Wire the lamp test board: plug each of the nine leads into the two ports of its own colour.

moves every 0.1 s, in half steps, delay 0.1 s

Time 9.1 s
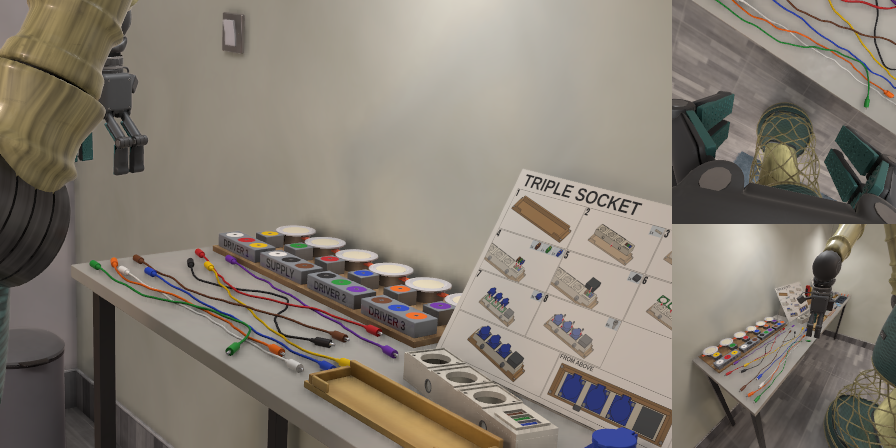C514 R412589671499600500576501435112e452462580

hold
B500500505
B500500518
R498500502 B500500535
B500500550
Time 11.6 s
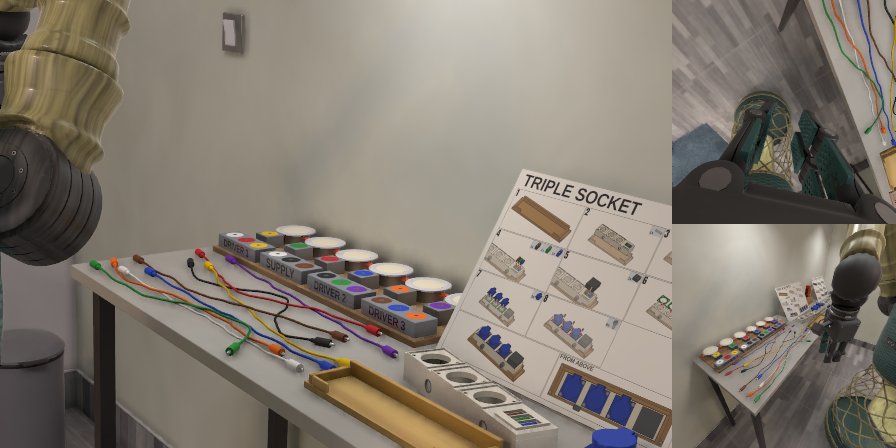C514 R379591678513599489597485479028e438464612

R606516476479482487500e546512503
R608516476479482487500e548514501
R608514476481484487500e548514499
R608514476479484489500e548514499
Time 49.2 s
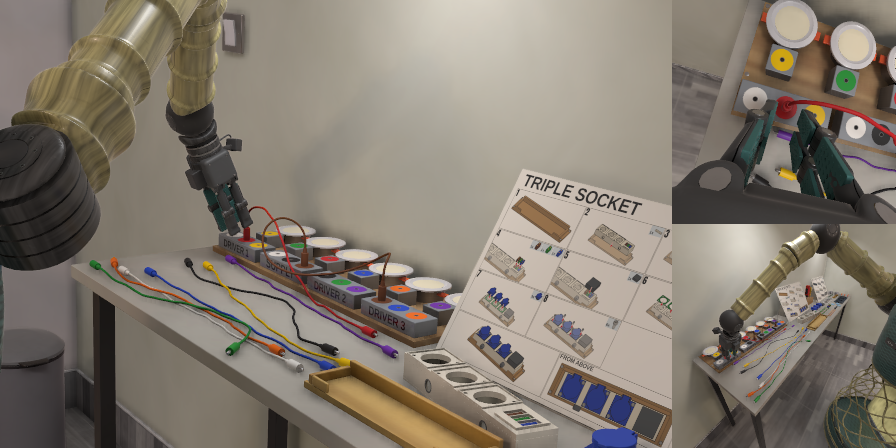C514 R455629763533591523557500418028e448507652

R485404485478484495500
R487396485474480493500e505470478
R493394480472478492500e507472476
R506406466470478494500e511472475
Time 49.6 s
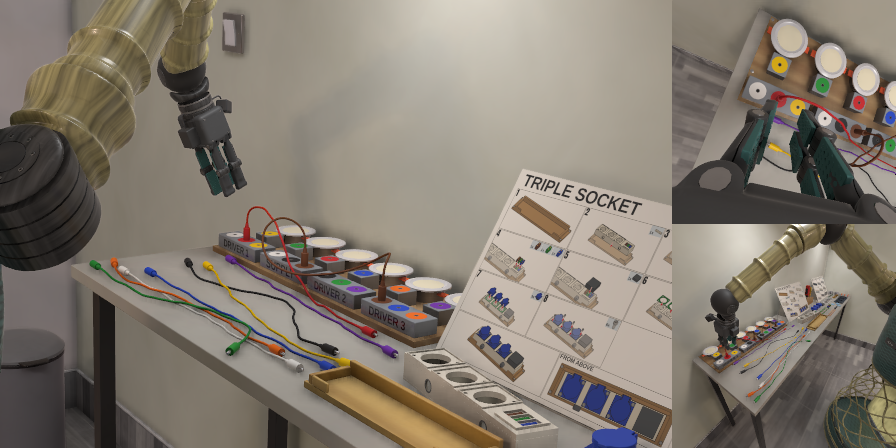C514 R452608760535592514565487426028e449499646

R527430441470478494500e524466465
R547458419468478494500e538464458
R557480407468478496500
R557492407468478498500
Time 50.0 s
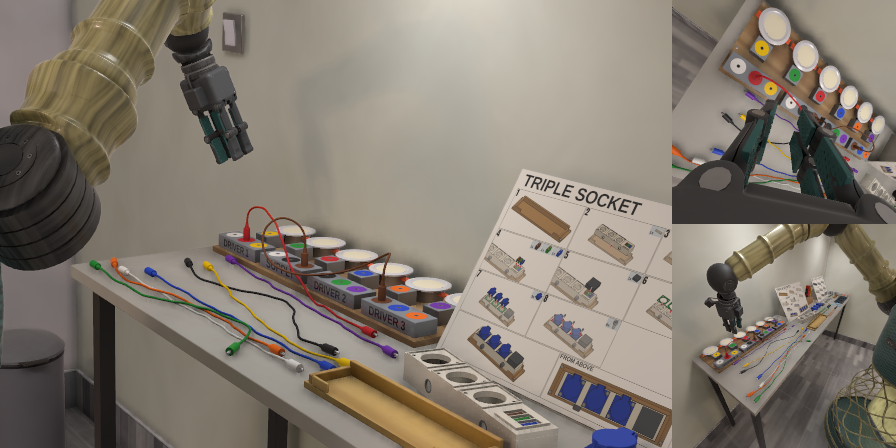C514 R457593748539592501576469442028e454492638

R557496407468478498500
R557500407468480498500e546484459
R559502407468480498500e550490461
R561506407468480500500
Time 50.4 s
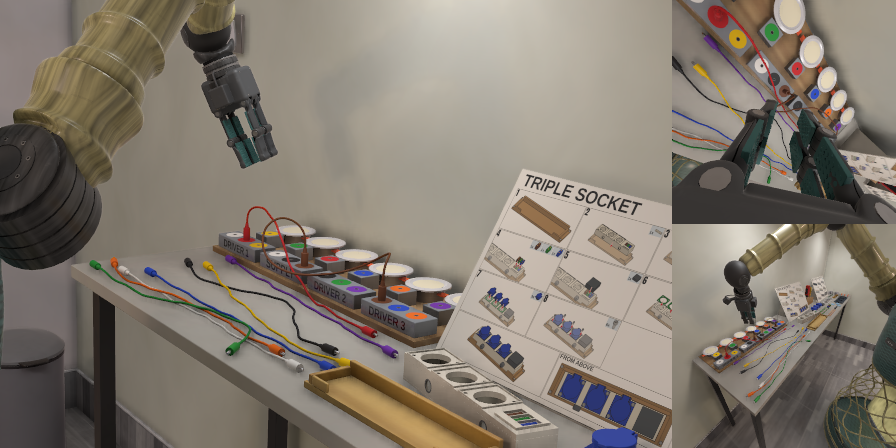C514 R469591728541590487583457464028e464486629

R561508409468480500500
R559508411468480502500e540494466
R557510413466480502500e542498468
R561512411466480502500e540500470
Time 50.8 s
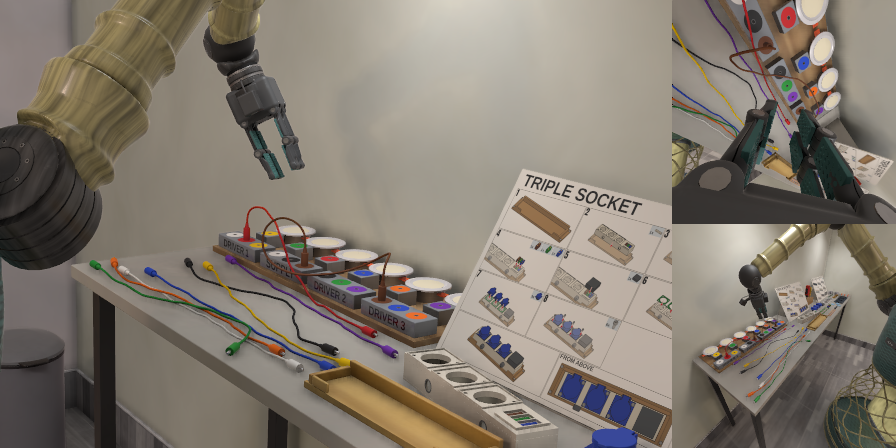C514 R482593709544586474587452488028e473484620

R559516411468482502500e536502470
R557518413468482502500e534504472
R557520415466482502500e533506478
R559524417466482502500e533508480
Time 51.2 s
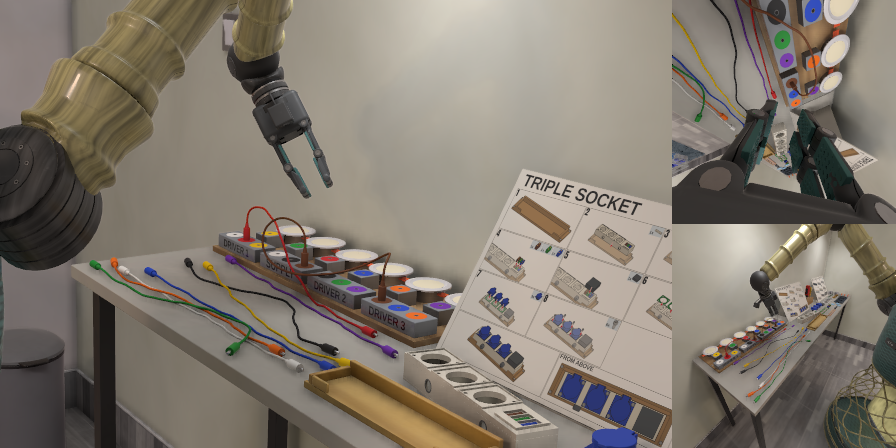C514 R495596690547579461588454512028e481484613

R557532419466482504500e531510484
R555538419466482504500e531516490
R550548427468482504500e528522500
R544562436468484504500e523534515
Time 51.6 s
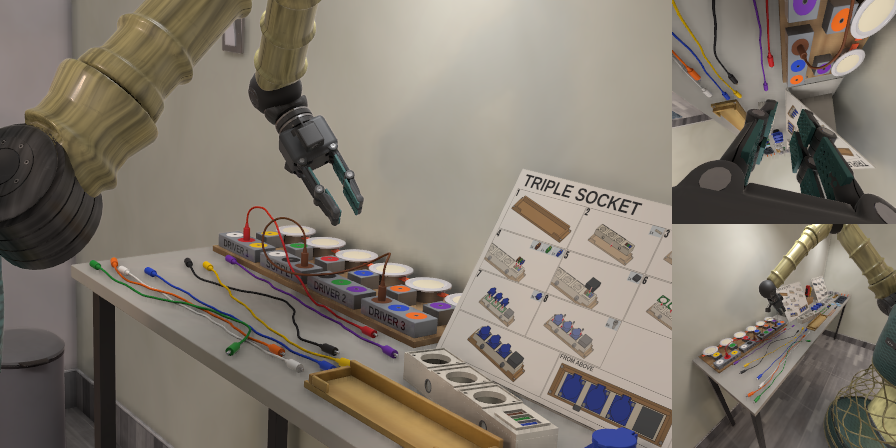C514 R507602673551569450586462534028e488486609

R533580454466484504500e518548541
R522590473466484504500e509560561
R513592491468484506500e500570572
R506584502468484506500e494572574
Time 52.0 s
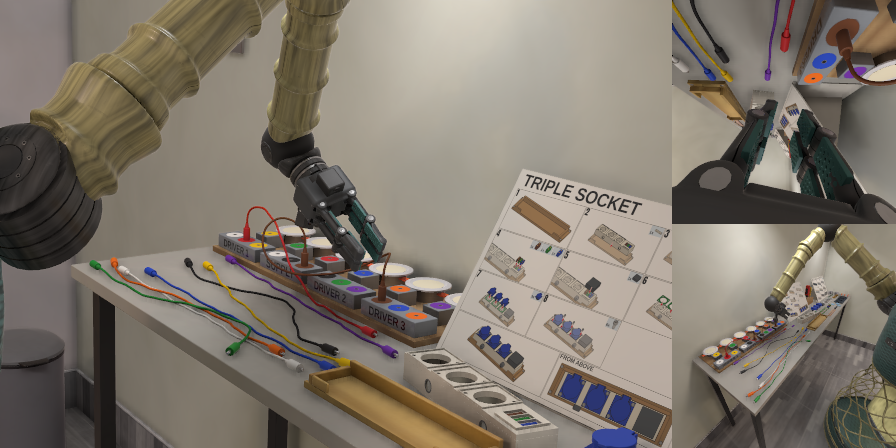C514 R515618662556558440581475553028e492496617

R502570506468484506500e490568568
R500556508470484506500e487560559
R500536506476488505500e488544541
R500520504484492503500e490528527
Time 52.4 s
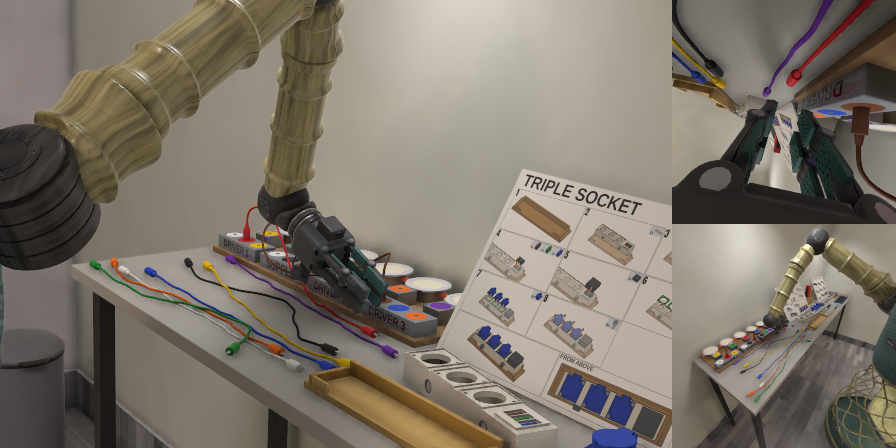C514 R516634663561545435575494566028e491510631

R500508502492496502500e495514512
hold
hold
hold
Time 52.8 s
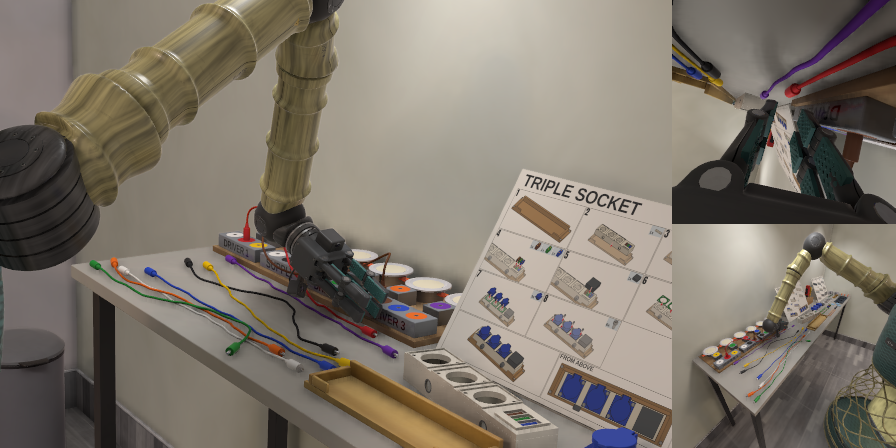C514 R516637664563541433573500569028e489514635

R500508494500500500492
R503516490
R502520494
R500520498
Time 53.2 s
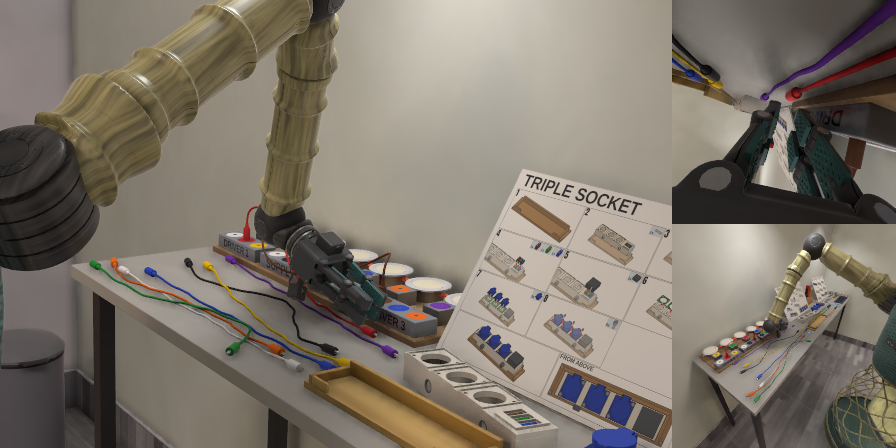C514 R516639663563541433573500569019e489515635

R498516500
R498512500
hold
hold
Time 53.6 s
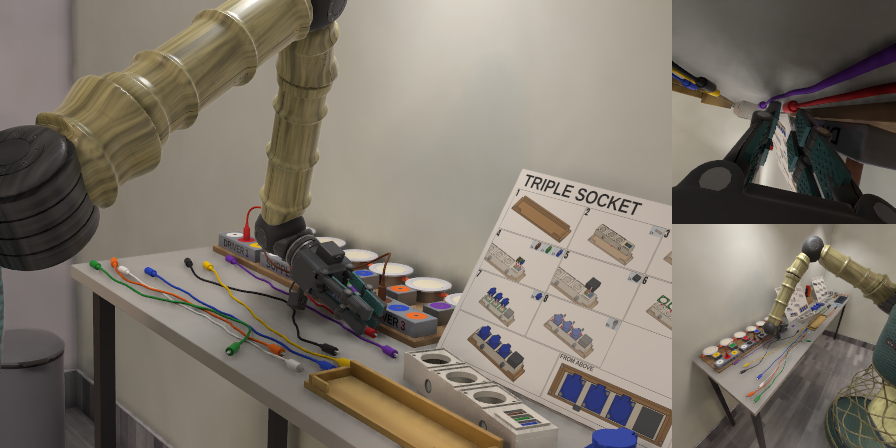C514 R516643663563541433573500569020e489518637

R500502500500498500480
hold
hold
hold
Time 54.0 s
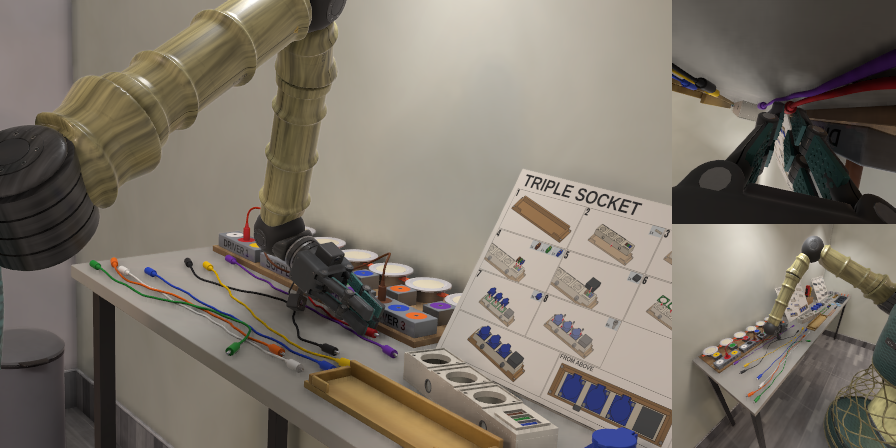C514 R516643663563540434572501569012e489518637

hold
hold
R500496500
R500488500502502498500e507492490
R500476500508506498500
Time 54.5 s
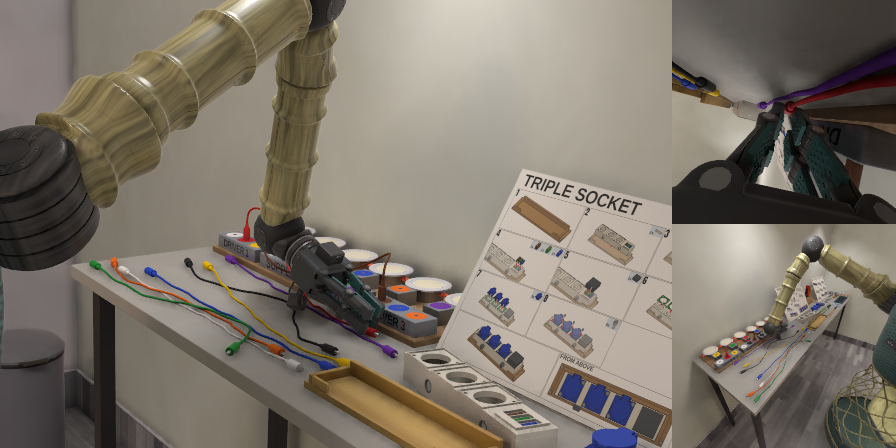C514 R516642663563540434572500569011e489517637

R500464498514510499500
R500450502522516497500
R500440506528522498500e519450447
R499432512530524498500e519448441
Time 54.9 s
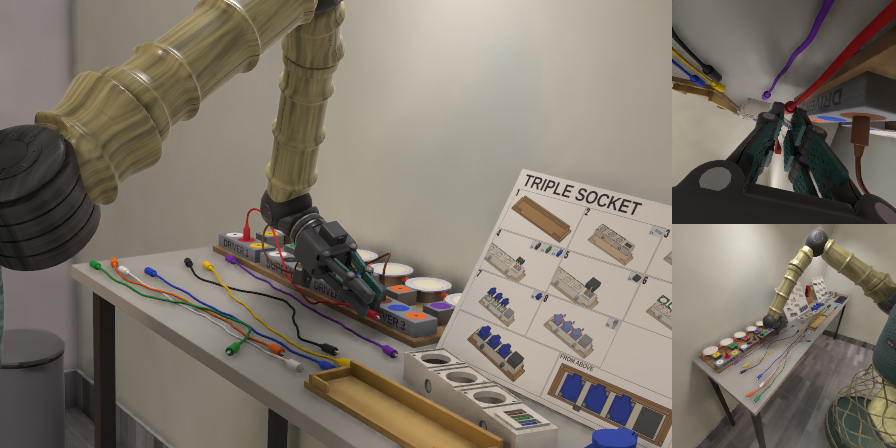C514 R517633663558548434578490561011e491511631

R497430518530524498500e513450445
R492434530528524496500e507456454
R490442537528522496500e504466464
R489454547530522496500
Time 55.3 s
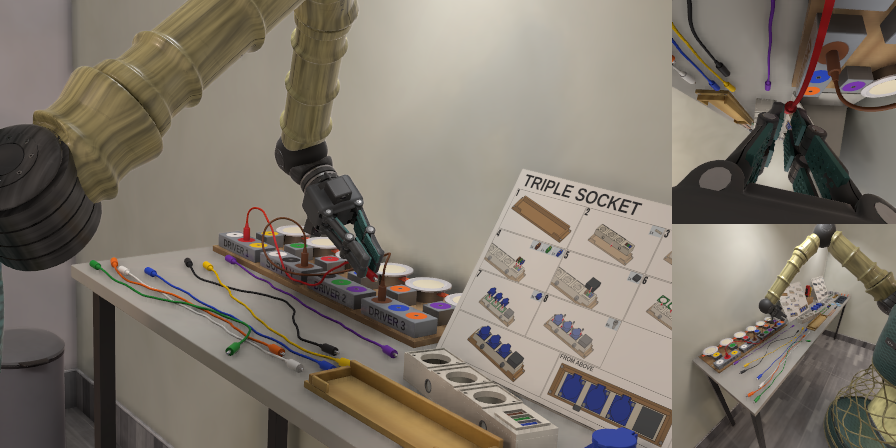C514 R516619668547562437587477543011e494500619

R487466555530524498500
R487474559530524498500
R484480561530522496500e498496496
R482484563532522496500e500498498
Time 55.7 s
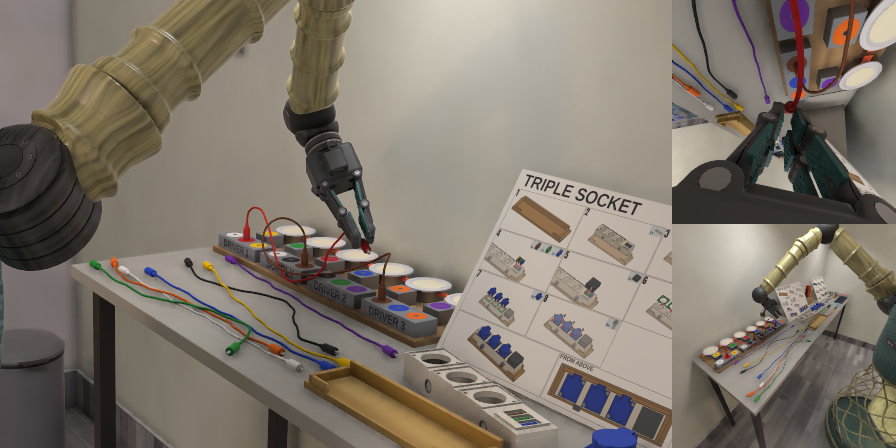C514 R513612680538574445592468520011e494496616

R482488561532524496500e498498500
R482492561530524498500e496498504
R482494563530522498500e496500506
R482494563532522496500e494498504
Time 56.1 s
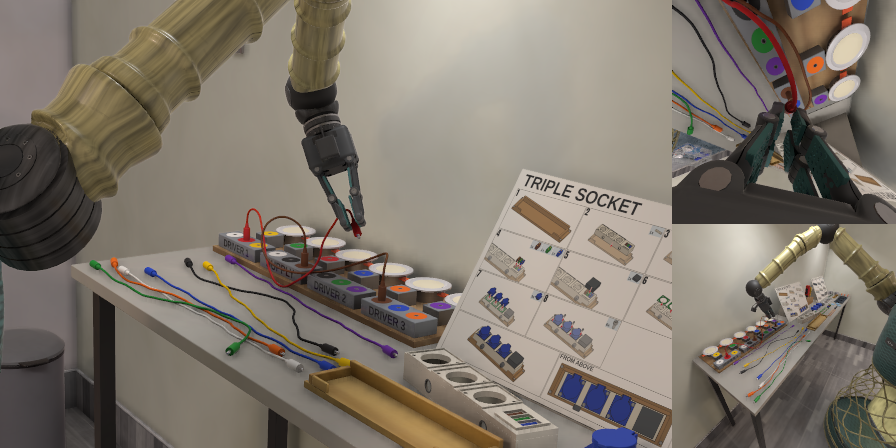C514 R509610694531585457593464496011e493496617

R482496561532522496500e494498504
R480498561532522498500e492498506
R480500563532524498500e491500510
R482500563530524496500e489500509
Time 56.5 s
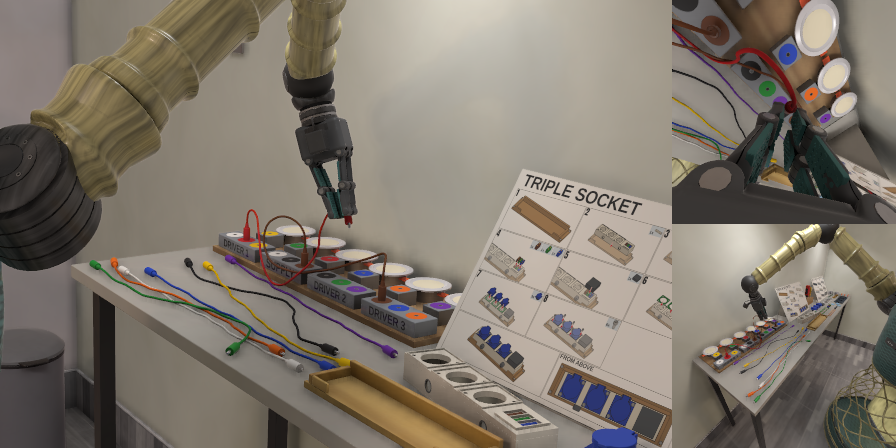C514 R505609707527592473589465471011e491496618

R482502563530522496500e487500511
R480506563532522496500e485500513
R478510563532522496500
R478516561532522496500
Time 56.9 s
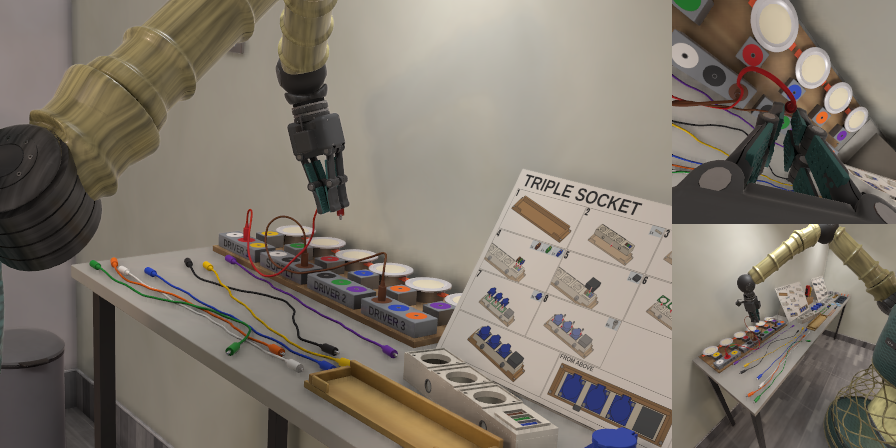C514 R501610721526596489581472449011e488496621

R481526559532524496500
R483540551532524496500
R486552539532522498500e479506523
R489558521532522496500e477500519
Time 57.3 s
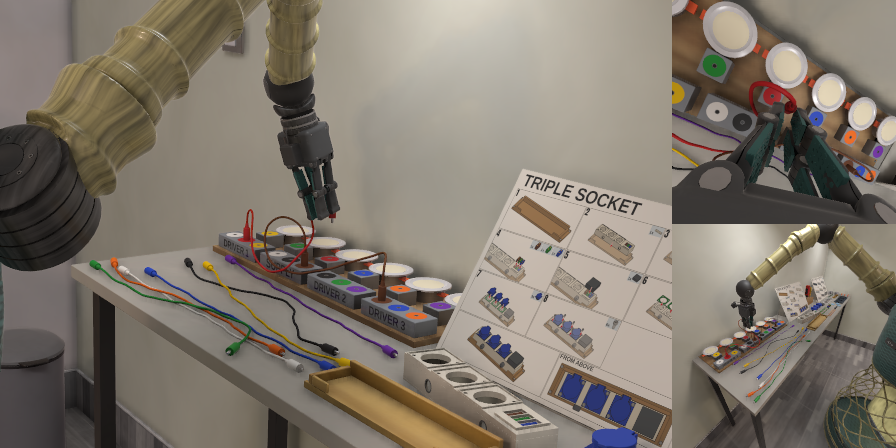C514 R497617733529596507570484430011e482497627

R494562506530522496500e467494518
R494554498524516497500
R496542496518512499500
R500526498510506499500
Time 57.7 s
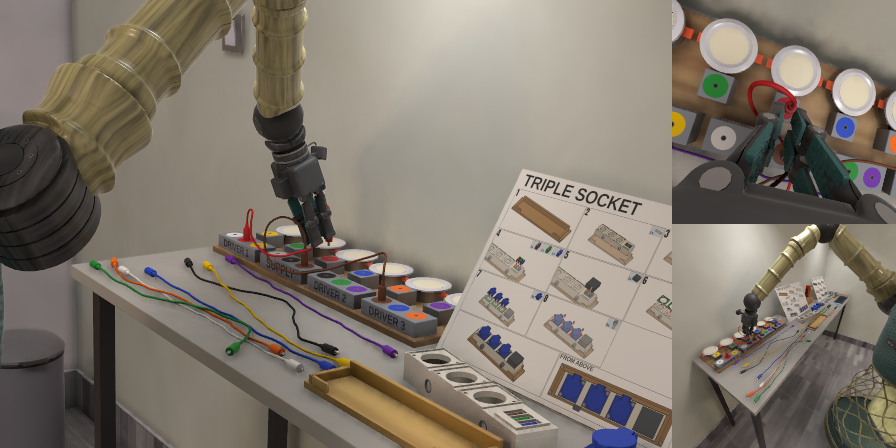C514 R495629735532592521559498419011e476497631

R500516498
hold
hold
hold
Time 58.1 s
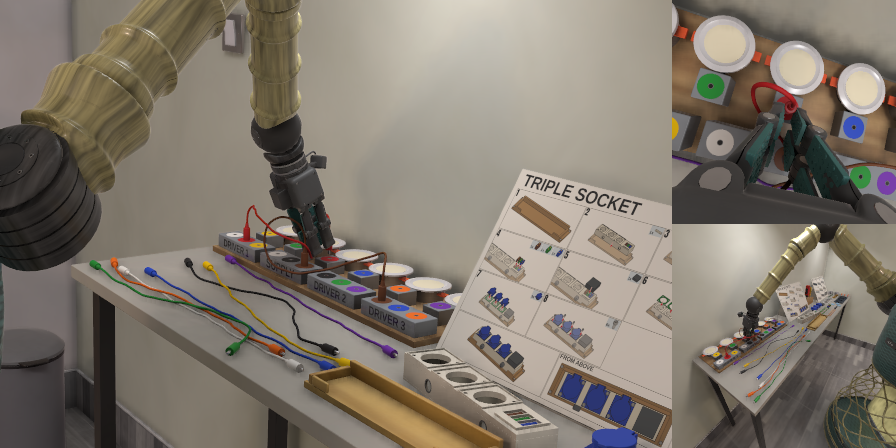C514 R496632735533592523557500418011e473497633

R500504500
R500510502500502500500
R500512502
R498512500
R498514500
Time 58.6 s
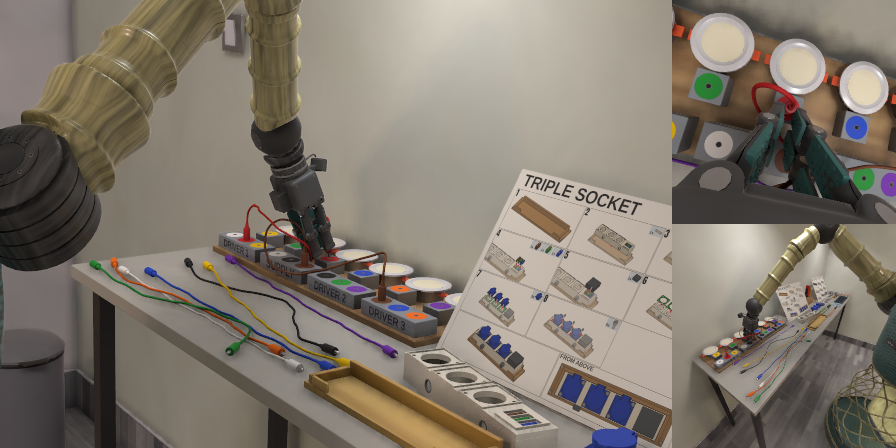C514 R496633735533592523556500417011e472498635

R500514500
R500514500
hold
hold
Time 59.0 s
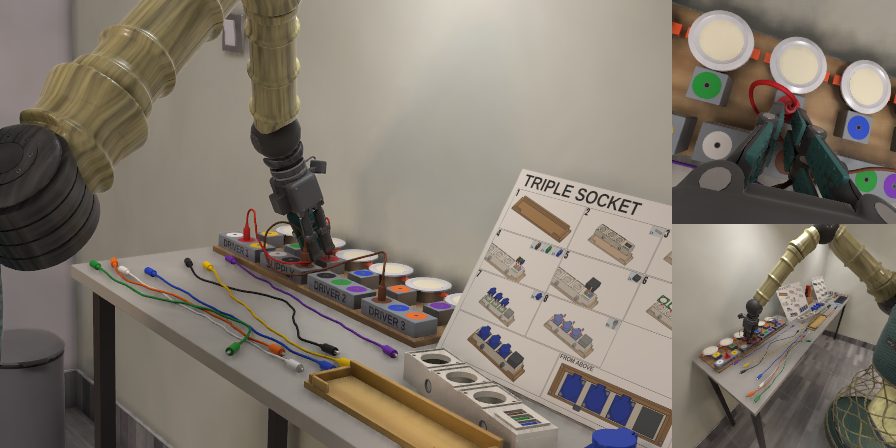C514 R496634735533591523556500417011e472498635

R500506500
R500500500
R500492500
R500486500
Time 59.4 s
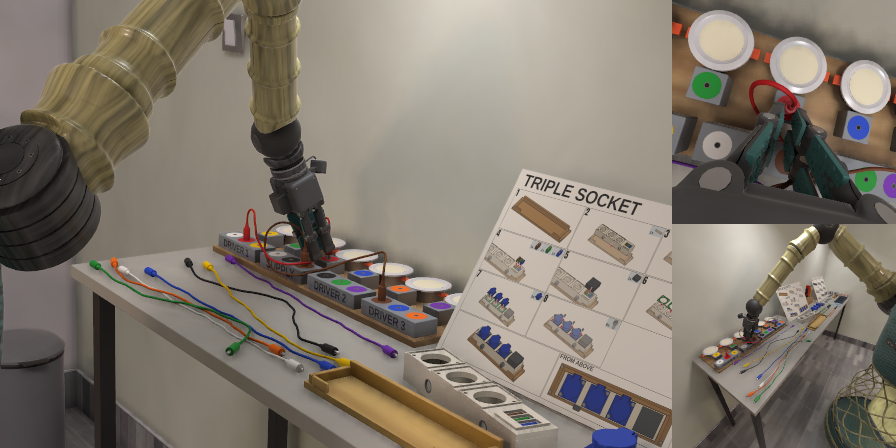C514 R496634735533592523556500417011e472498635

R498488500
hold
hold
hold
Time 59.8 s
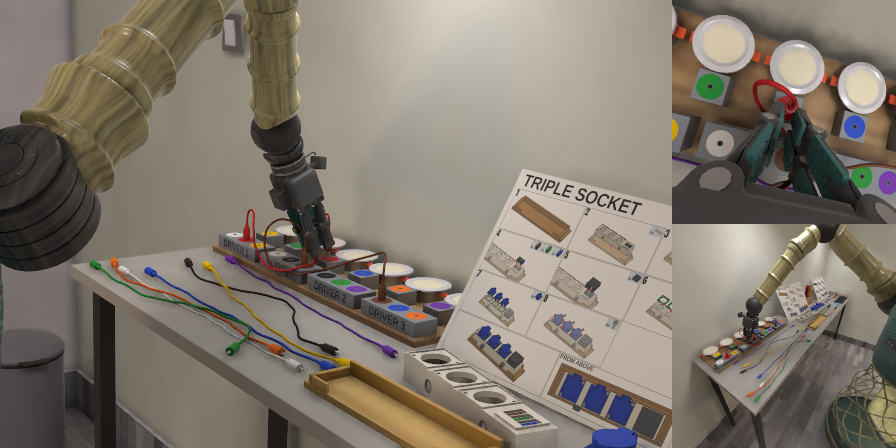C514 R496632735533592523556500417011e472497634

R500498500498500502500
R498498504491500512500e553524485
R498498506485500523500
R500500506482500529500
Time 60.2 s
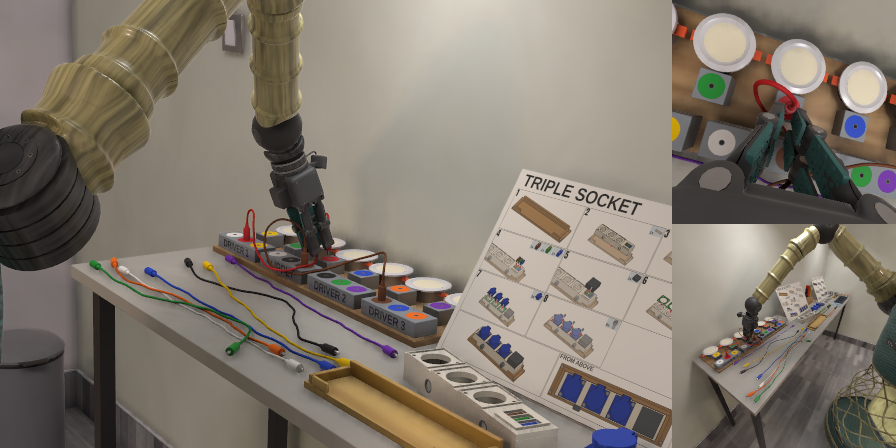C514 R495632736530593520556499417011e476499633

R500498506482498529500
R496498504489498517500
R498502500496500506500
R498504500
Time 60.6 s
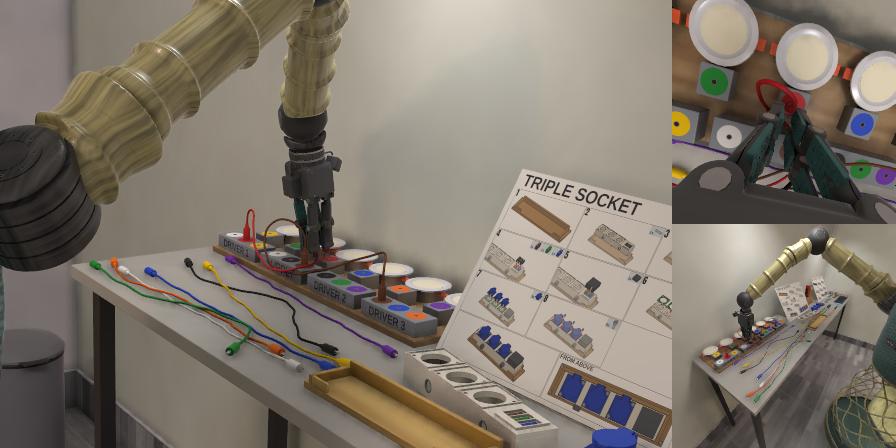C514 R495632737513599509557500418011e490509630

R498506500
R500508500
R500508500
R500500500
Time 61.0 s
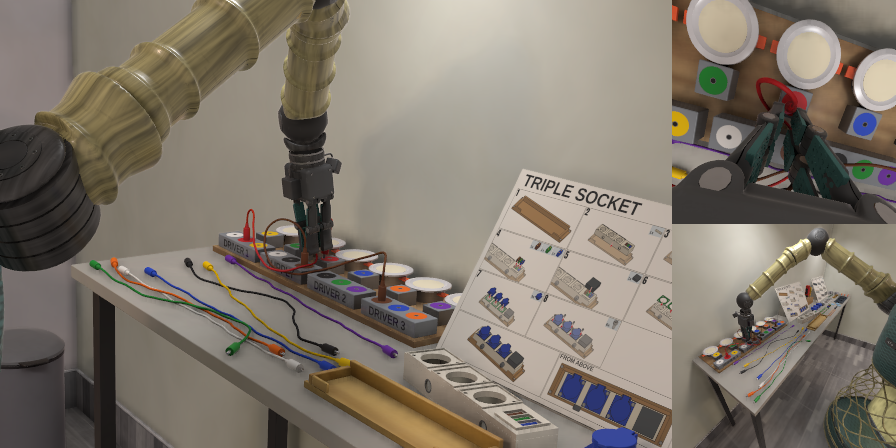C514 R495632737513599509557500418011e490510631

hold
hold
hold
hold
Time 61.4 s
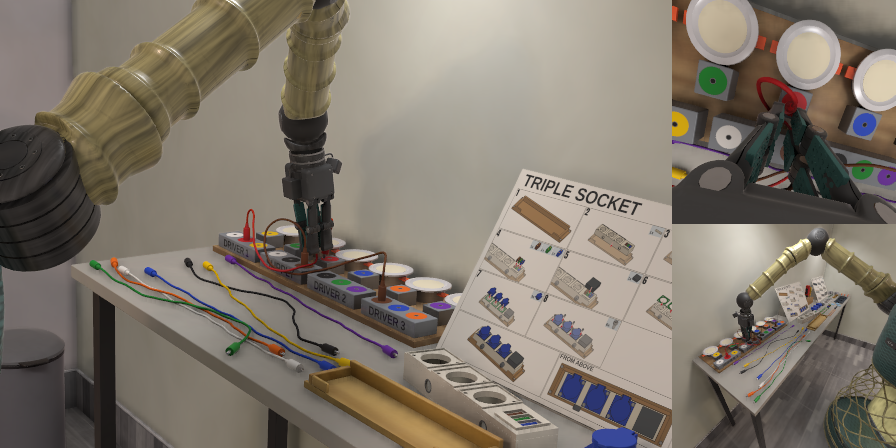C514 R495632737513599509557500418011e490510631

hold
R500494496
R500488492
hold
R500496498
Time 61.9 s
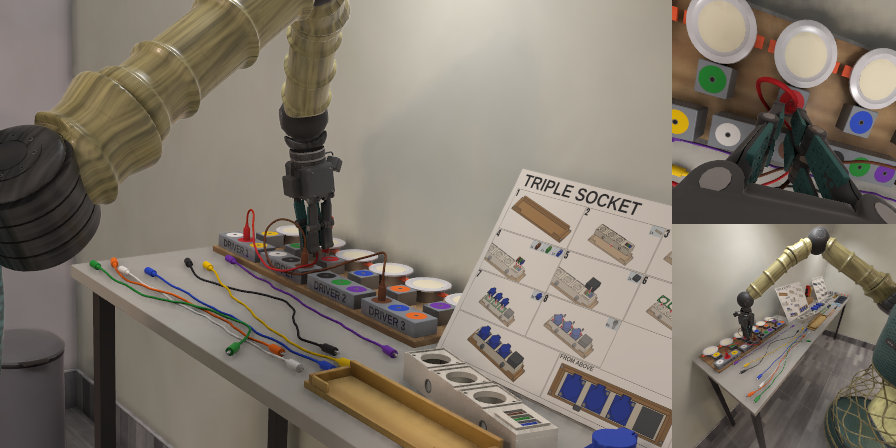C514 R495631736513599509557500418011e490509630

hold
hold
R502500498500500502500
R504500496
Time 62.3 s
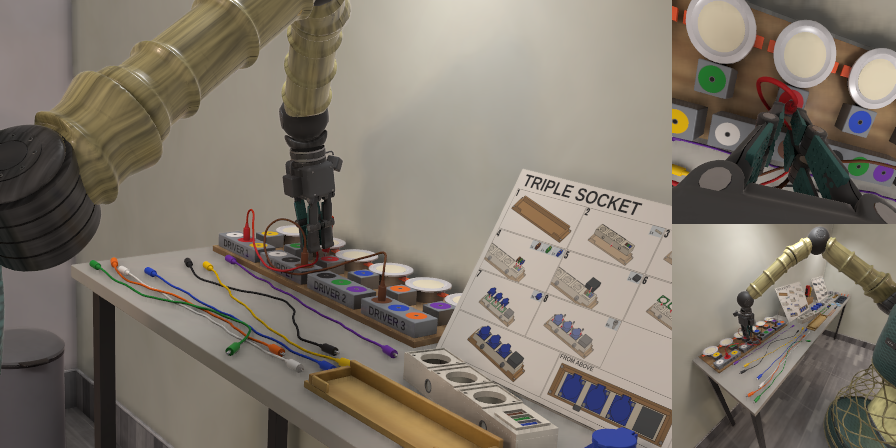C514 R496631736513599509557500418011e490508630

R504502496
R500502498
R498506500
R498510500
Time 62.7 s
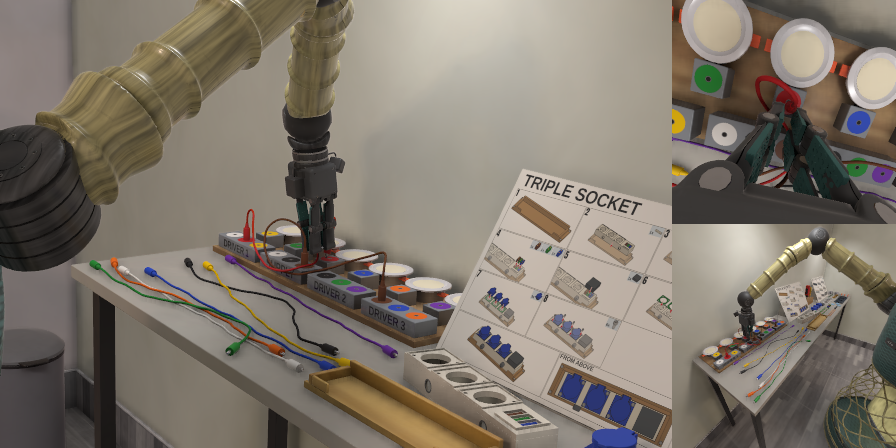C514 R496632735512599509557500418011e491509629

R500514500
R500514500
R500516500
hold
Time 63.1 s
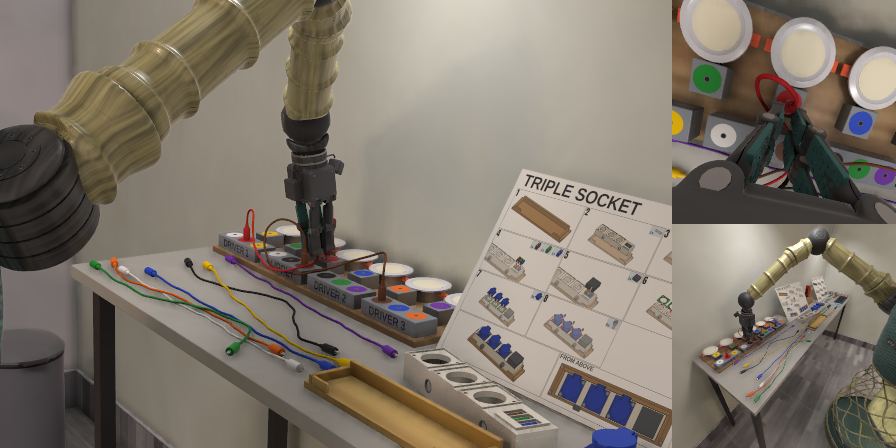C514 R496633735513599509557500418011e491509630

hold
hold
R498508498
R498500498
R498494498
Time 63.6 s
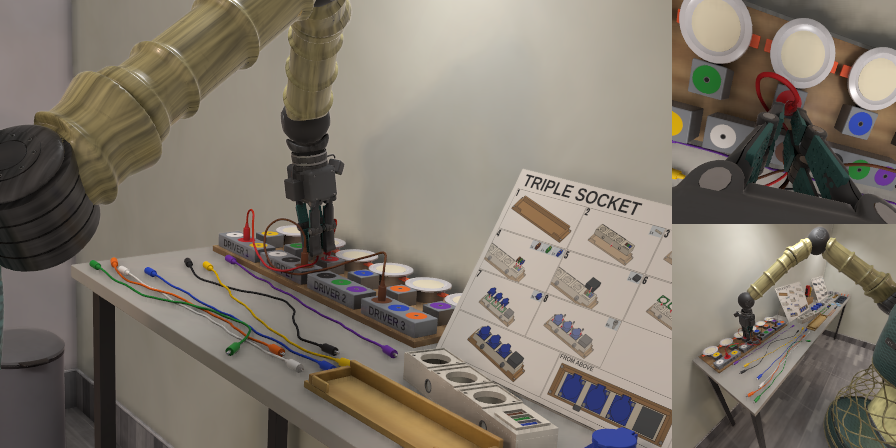C514 R496633735513599509557500418011e491509630

R498488500
R500488500
hold
hold
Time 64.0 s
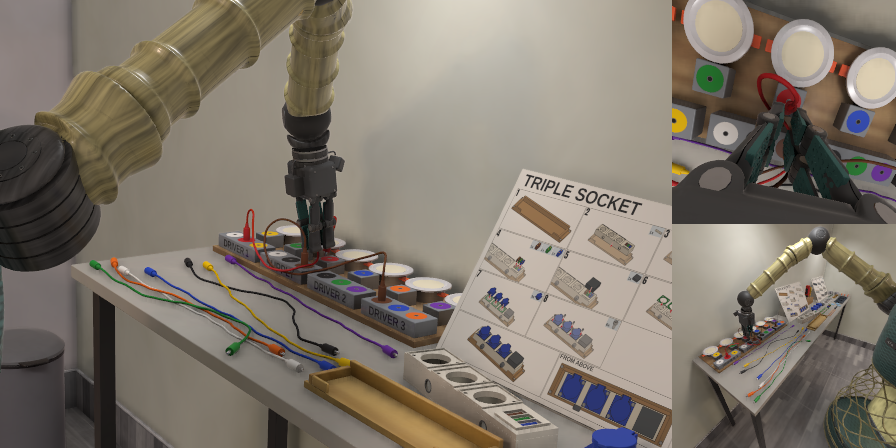C514 R496631735512599509557500418011e491508629

hold
R498500502504500492500
R496502504513500481500e459468510
R494504504518500473500
R494504504520500471500
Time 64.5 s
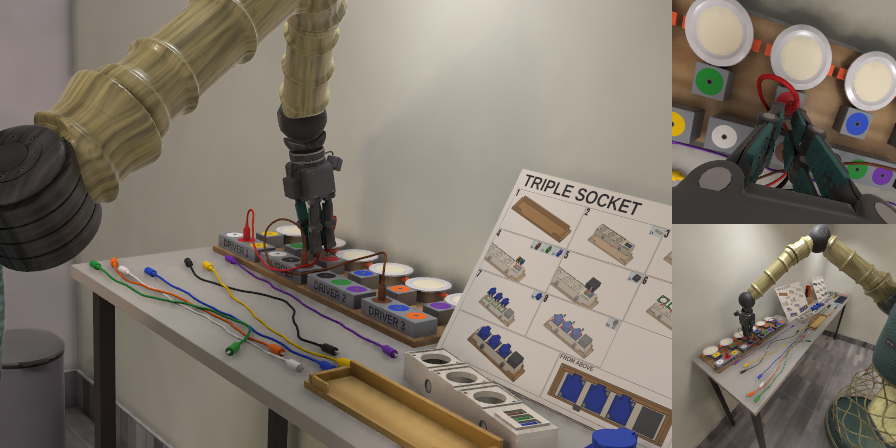C514 R496631736518598513557500418011e487505630

R496506504520500469500
R496506504520500469500e371464543
R496504504515500477500e398480534
R498506502509500488500
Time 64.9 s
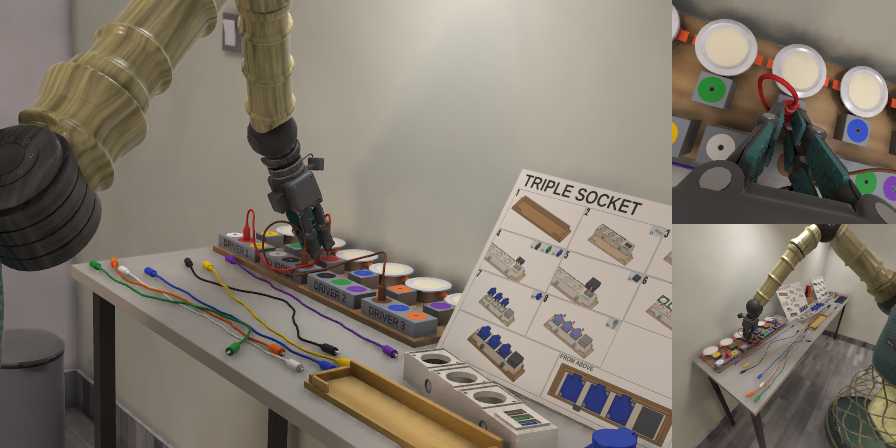C514 R495633736538588527557500418011e465496637

R502508500
R500510498
R498508500
R498506500
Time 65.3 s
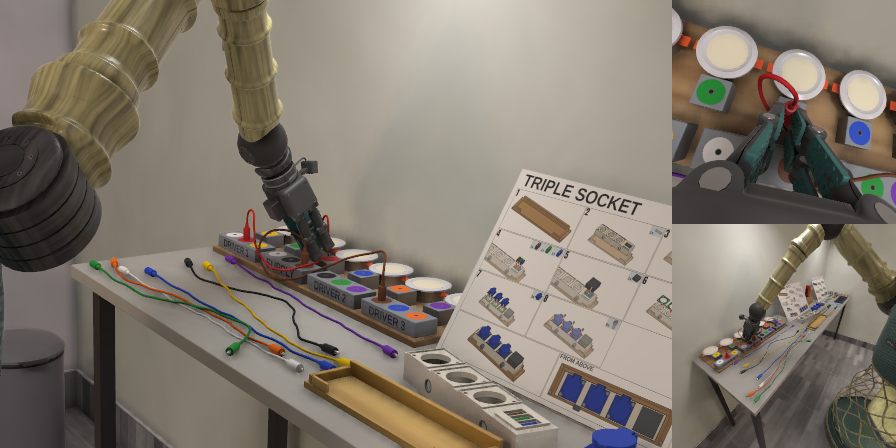C514 R495635737542586530557500418011e457495640

R500506500
R502508500
R502510500
R500500500
